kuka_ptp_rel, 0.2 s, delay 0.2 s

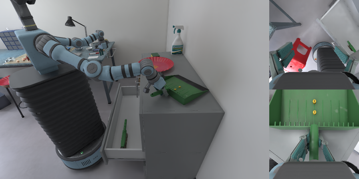R joints 35 61 43 62 -70 -32, 432 -660 571, 51 -9 -86, -17 -98 0, 20. L joints 63 0 41 0 -104 0, 552 211 549, 0 0 -100, 0 -100 0, 120. Torso joints 300. Camera -70 -1018 1028, 51 64 -57, 74 -66 -8

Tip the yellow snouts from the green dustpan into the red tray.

R: PTP_REL {A1 -4.32, A2 1.82, A3 2.11, A4 5.02, A5 4.02, A6 -0.03}
R: GRIP(0.0)
L: PTP_REL {A1 0.20, A2 -0.01, A3 -0.50, A4 -0.02, A5 0.26, A6 0.02}
